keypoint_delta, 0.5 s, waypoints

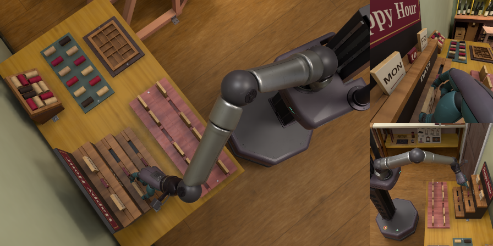R -163 1296 27, -47 81 -36, -61 0 79, 35, tips 16 12 124, 15 80 125, 6 45 62, -10 42 56, -22 42 51. Base. Camera 1465, 0 98 20, 100 0 0

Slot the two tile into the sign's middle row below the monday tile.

R522487511504500495496500506t500495500i500505500m500500500r500499501l500500500 B500500500
